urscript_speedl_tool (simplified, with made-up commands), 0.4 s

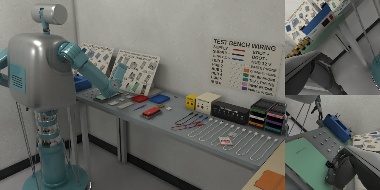R -237 724 1952, 0 100 -2, -76 2 64, 7, tips 18 31 106, 18 61 107, 6 45 64. L -793 823 1940, 0 100 0, -66 0 -75, 96, tips 15 12 123, 21 -106 124, 4 -106 125. Base. Camera 1543, 0 36 93, 100 1 0

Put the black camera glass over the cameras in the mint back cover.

right: speedl(in_tool([0.001, -0.001, -0.021, 0.00, 0.00, 0.00]), a=5)
right: rq_move(235)
right: set_thumb([0.000, 0.000, 0.000])
right: set_index([0.000, 0.002, 0.002])
right: set_middle([0.000, -0.001, 0.004])
left: speedl(in_tool([0.000, 0.000, 0.000, 0.00, 0.00, 0.00]), a=5)
left: rq_move(0)
left: set_thumb([0.000, 0.000, 0.000])
left: set_index([0.000, 0.000, 0.000])
left: set_middle([0.000, 0.000, 0.000])
set_base([0.000, 0.000, 0.000])
